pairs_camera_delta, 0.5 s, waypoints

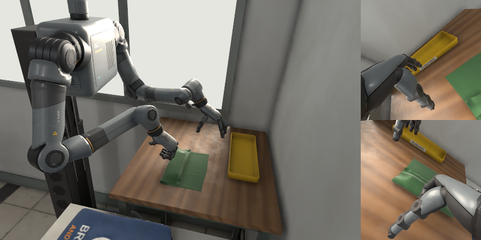R -62 152 1025, -20 77 61, 95 30 -8, 49, tips 49 -32 109, 23 33 95, 6 34 92, -12 32 89. L 140 56 1109, -5 88 48, -97 -15 18, 96, tips 17 11 122, 29 -104 124, 6 -105 125, -18 -105 121. Base. Camera 651, 5 -88 -47

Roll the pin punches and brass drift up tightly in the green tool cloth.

R: position x=-2 y=+25 z=+13 rotation rx=+0.0 ry=+0.0 rz=-0.1 grip=+1 thumb thumb_x=+0 thumb_y=+0 thumb_z=+0 index index_x=+0 index_y=+0 index_z=+0 middle middle_x=+0 middle_y=+0 middle_z=+0 ring ring_x=+0 ring_y=+0 ring_z=+0 | L: rotation rx=+0.0 ry=+0.1 rz=+0.1 thumb thumb_x=+0 thumb_y=+0 thumb_z=+0 index index_x=+0 index_y=+0 index_z=+0 middle middle_x=+0 middle_y=+0 middle_z=+0 | base forward=+0 left=+0 turn_left=+0.0
